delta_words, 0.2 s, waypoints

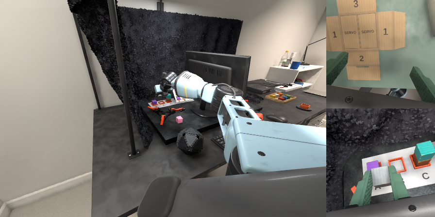R -27 315 809, -30 68 67, 91 0 41, 29. L -265 245 -227, -9 98 -18, -17 17 97, 110. Base. Head -69 27. Camera 1190, 0 46 89, 100 0 0

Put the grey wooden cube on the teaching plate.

R right 14 down 12 away 36 tipnear 1 close 8 L right 0 B500500500 E500500
